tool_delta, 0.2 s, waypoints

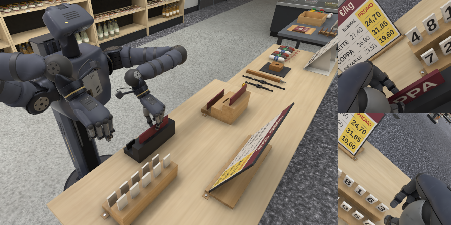R -193 460 492, 0 100 0, 83 0 -55, 7, tips 15 31 125, 15 62 126, 6 44 74, -10 40 66, -21 39 60. L -67 637 740, 3 100 -4, -80 4 60, 5, tips 15 -33 125, 15 -62 126, 6 -44 66, -10 -41 59, -22 -41 53. Camera 758, 0 61 80, 100 0 0

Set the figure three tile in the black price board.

R500500500500500500501t500500500i500501500m500500500r500500499l500500500 L500500499500499501503t500502500i500499500m500500504r500501505l501502503
